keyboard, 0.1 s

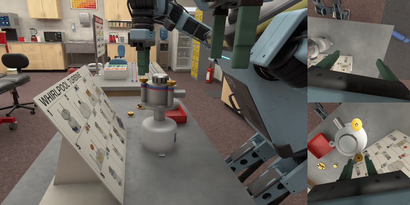R -30 106 623, 0 100 -1, -25 -1 -97, 35. L 115 28 320, 0 100 0, -4 0 -100, 110. Base. Camera 375, 0 32 95, 100 -1 0

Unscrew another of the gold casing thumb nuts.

R> f5 e10
